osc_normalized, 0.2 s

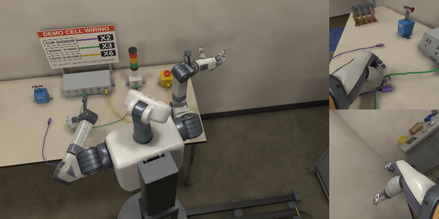R 377 -483 501, 76 -64 -14, -64 -77 4, 96, tips 15 -12 123, 21 106 124, 4 106 125, -13 107 122, -28 104 102. L 583 243 22, 47 -12 -87, -25 -97 0, 18, tips 15 -24 124, 15 -69 125, 6 -44 74, -10 -40 66, -21 -39 59. Base. Camera -609 195 1647, 53 -23 -81, -39 -92 1

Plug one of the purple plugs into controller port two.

[0.000, 0.000, 0.000, 0.000, 0.000, 0.000, -1.00, 0.000, 0.000, 0.000, 0.000, 0.000, 0.000, 0.000, 0.000, 0.000, 0.000, 0.000, 0.000, 0.000, 0.000, 0.000, -0.051, -0.073, 0.144, 0.000, 0.012, -0.007, 0.65, 0.000, 0.000, 0.000, 0.000, 0.000, 0.000, 0.000, 0.000, 0.000, 0.000, 0.000, 0.000, 0.000, 0.000, 0.000, 0.000, 0.000, 0.000]
